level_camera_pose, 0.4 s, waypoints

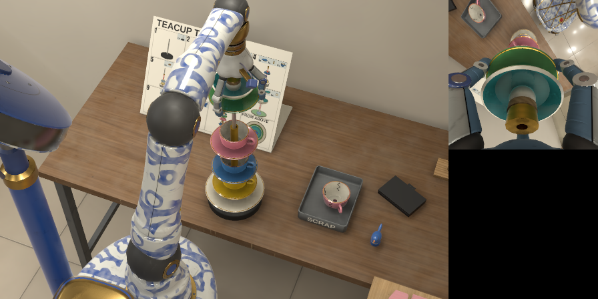R -2 1270 1191, 1 100 0, -100 1 4, 108, tips 0 -65 147, 53 29 147, -53 30 147. Camera 1686, -1 78 63, 100 2 0
R499818548501600500400501504108t500500500i500500500m500500500

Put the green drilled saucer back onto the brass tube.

R499819548501600500400501504093t500508501i486493500m514494501
